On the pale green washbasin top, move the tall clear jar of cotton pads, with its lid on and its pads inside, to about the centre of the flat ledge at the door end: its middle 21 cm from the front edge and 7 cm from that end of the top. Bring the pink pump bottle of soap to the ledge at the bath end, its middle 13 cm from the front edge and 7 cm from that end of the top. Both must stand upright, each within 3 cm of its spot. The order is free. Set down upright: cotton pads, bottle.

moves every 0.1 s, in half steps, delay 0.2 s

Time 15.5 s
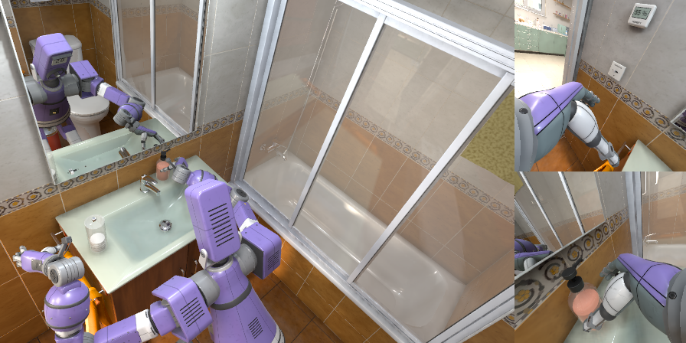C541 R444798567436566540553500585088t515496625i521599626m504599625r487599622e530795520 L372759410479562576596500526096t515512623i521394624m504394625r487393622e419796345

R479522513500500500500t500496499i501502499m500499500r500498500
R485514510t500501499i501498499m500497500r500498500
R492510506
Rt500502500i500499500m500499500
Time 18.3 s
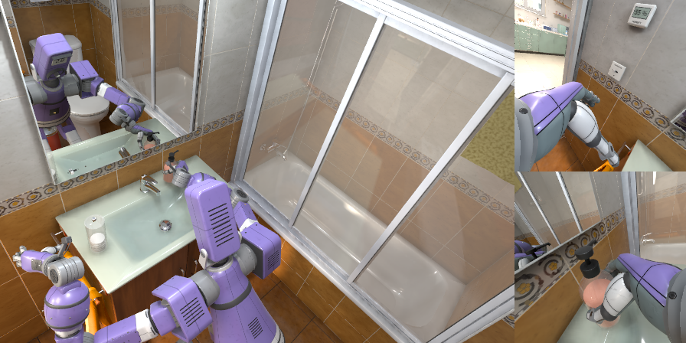C541 R448796561436565540553500585060t515510625i520584625m503585625r488582622e534796521 L372759410479562576596500526096t515512623i521394624m504394625r487393622e419796345

R532498502500484500500e553502511
R545500500500476500500e573504512
R558498500500470500500
R568496501500466500500
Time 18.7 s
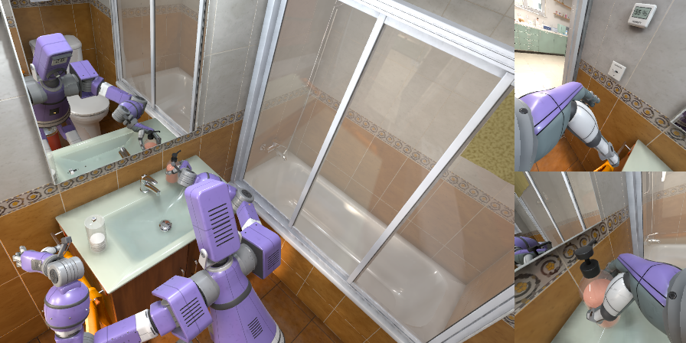C541 R454796561432565533543500590060t515510625i520584625m503585625r488582622e544796523 L372759410479562576596500526096t515512623i521394624m504394625r487393622e419796345

R573498499500462500500
R578498499500462500500
R580496500500462500500
R583496501498462501500
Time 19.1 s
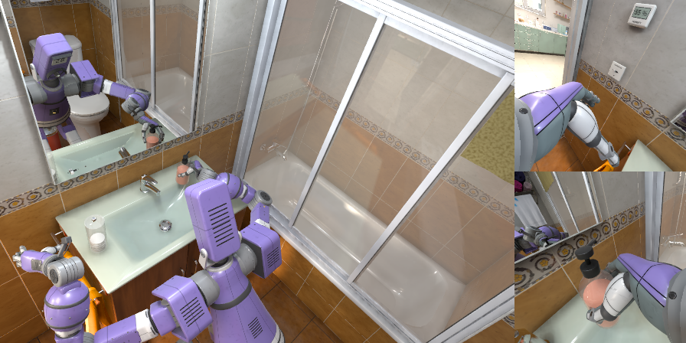C541 R468796560426565514518500598060t515510625i520584625m503585625r488582622e569795523 L372759410479562576596500526096t515512623i521394624m504394625r487393622e419796345

R592496500497462499500
R600496499499464498500
R604496497500468500500
R611496498500474500500
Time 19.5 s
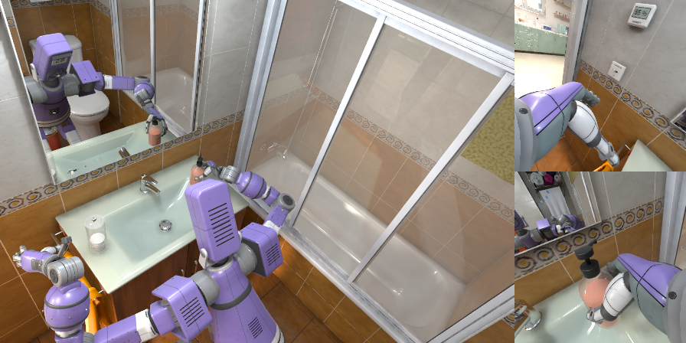C541 R487796559425566493491500600060t515510625i520584625m503585625r488582622e595786515 L372759410479562576596500526096t515512623i521394624m504394625r487393622e419796345

R610496496500482500500e585418424
R606500496500488500500e566434426
R597512498500492500500
R580526500498494501500t500522497i501487499m501492499r499497499
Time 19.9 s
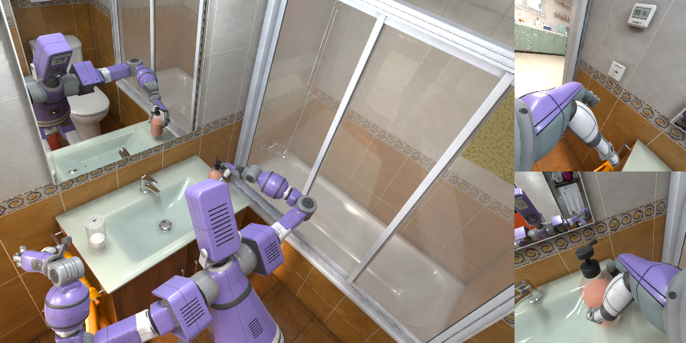C541 R510796558427566482476500597060t515510625i520584625m503585625r488582622e613770500 L372759410479562576596500526096t515512623i521394624m504394625r487393622e419796345

R549534500
R524534499
R508528498
R504522498
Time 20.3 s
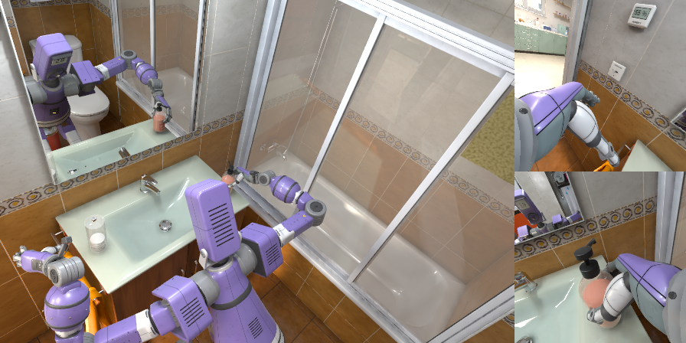C541 R522802558427565480474500597060t514509624i522584625m504585625r487582621e618766492 L372759410479562576596500526096t515512623i521394624m504394625r487393622e419796345

R502512499
R500504500
hold
hold
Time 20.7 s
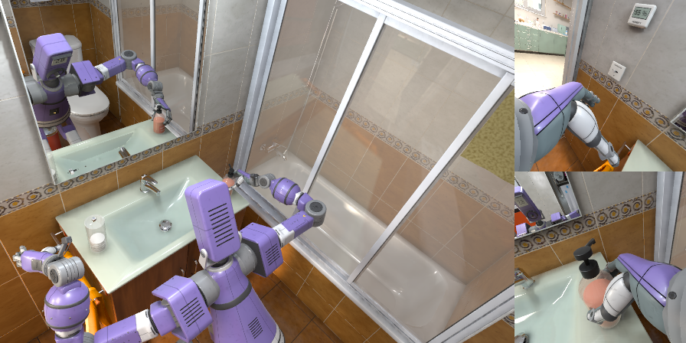C541 R522805558427565480474500596060t514509624i522583625m504585625r487582621e618767492 L372759410479562576596500526096t515512623i521394624m504394625r487393622e419796345

R500500500
R500502500
Rt502522497i499488499r501497500
hold
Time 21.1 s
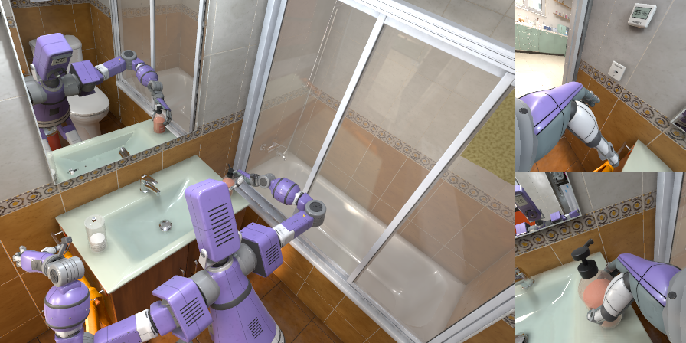C541 R522805558427565480474500596060t514509624i522583625m504585625r486582621e618767492 L372759410479562576596500526096t515512623i521394624m504394625r487393622e419796345

hold
R499502498t501511500i500494500m500496500r500499500
R500500500t499500500i501500500m500501500r499500500
R500498500t499499500i500501500r500501500
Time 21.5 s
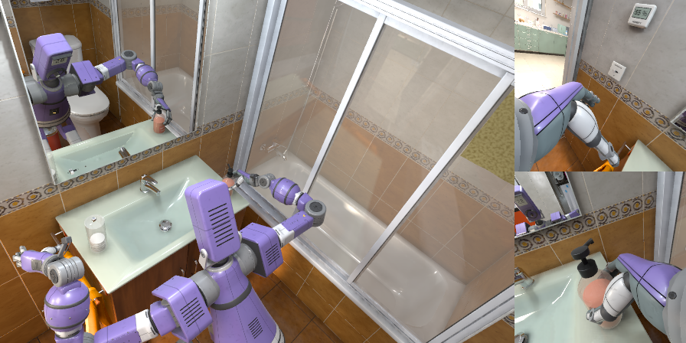C541 R522805558427565480474500596061t516509624i521584625m504585625r487582621e618767492 L372759410479562576596500526096t515512623i521394624m504394625r487393622e419796345

R501496502t499499500i500502500m500502500r500502500
R508490503t499499500i500502500m500503500r500503500
R516484505t500498500i500503500m500503500r500504500
R526476507t500492500i500508500m500508500r500511500
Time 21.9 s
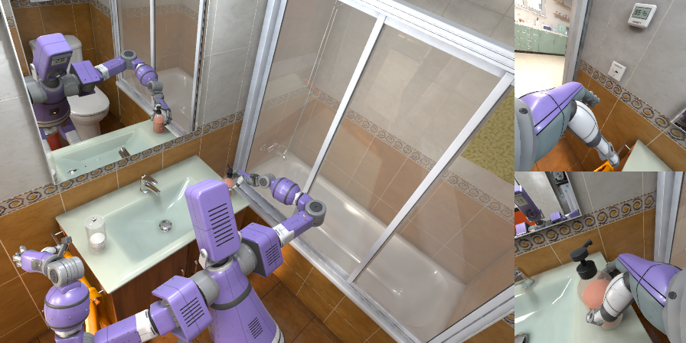C541 R523804558427565480474500596066t514506624i522586626m504587625r487584621e618767492 L372759410479562576596500526096t515512623i521394624m504394625r487393622e419796345

R536468509t501486500i499513500m500512500r501515500
R547456512t501489500i499511500r501513500
R555444515
R560434517t500501500i500502500
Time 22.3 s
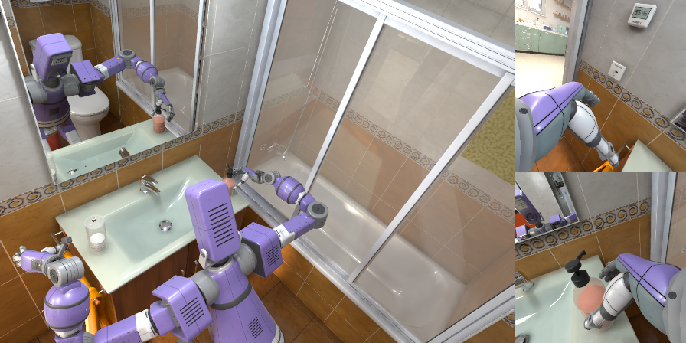C541 R530797560427565480474500597091t515493625i521599626m504599626r487599621e621766489 L372759410479562576596500526096t515512623i521394624m504394625r487393622e419796345

R560426517t500501500
R551434512
R541442511
R529458508
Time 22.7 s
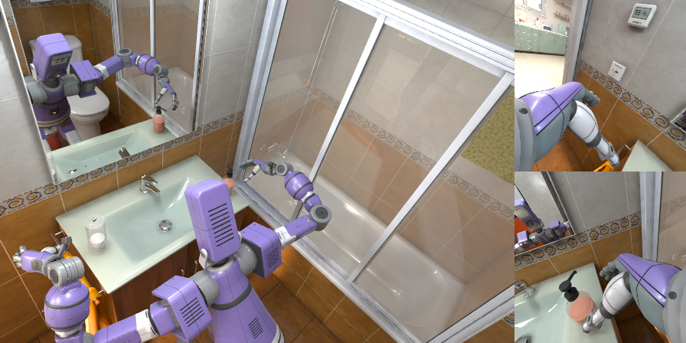C541 R542783563427565480474500596092t515494625i521601626m504600625r488601621e622766486 L372759410479562576596500526096t515512623i521394624m504394625r487393622e419796345

R518472504
R508486503
R503496501
hold
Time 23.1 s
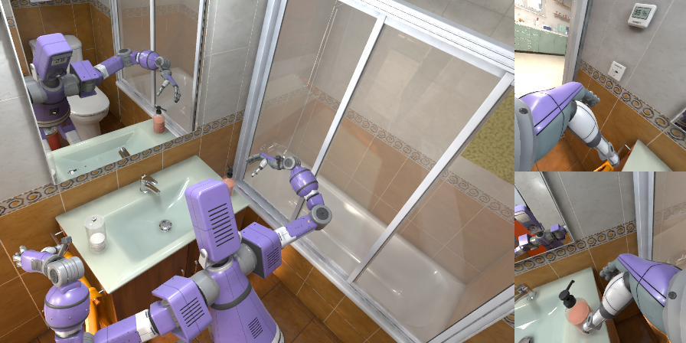C541 R547777564427565480474500596092t515493624i521601626m504600625r488601621e622766486 L372759410479562576596500526096t515512623i521394624m504394625r487393622e419796345

hold
hold
hold
hold
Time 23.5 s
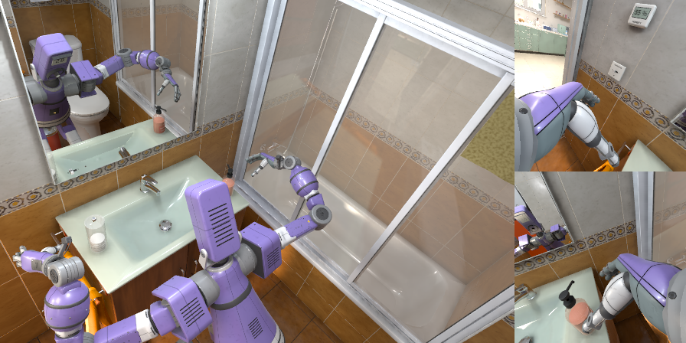C541 R547777564427565480474500596092t515493624i521601626m504600625r488601621e622766486 L372759410479562576596500526096t515512623i521394624m504394625r487393622e419796345

hold
hold
hold
hold
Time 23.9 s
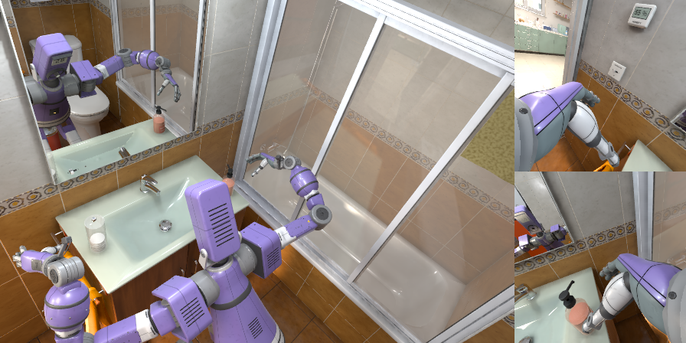C541 R547777564427565480474500596092t515493624i521601626m504600625r488601621e622766486 L372759410479562576596500526096t515512623i521394624m504394625r487393622e419796345

done
